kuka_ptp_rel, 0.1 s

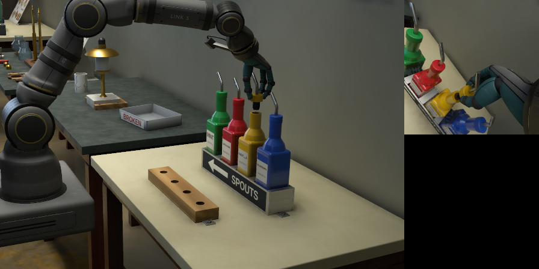R joints 3 23 -13 75 25 51 -35, 595 -61 261, 0 0 -100, 98 20 0, 23, tips 13 20 104, 18 56 105, 3 56 106. Torso joints 481. Base. Camera -135 -1266 576, 42 86 -29, 90 -43 2

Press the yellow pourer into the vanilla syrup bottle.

PTP_REL {A1 0.05, A2 0.03, A3 0.16, A4 0.86, A5 0.22, A6 -0.84, A7 -0.40}
GRIP(8.6)
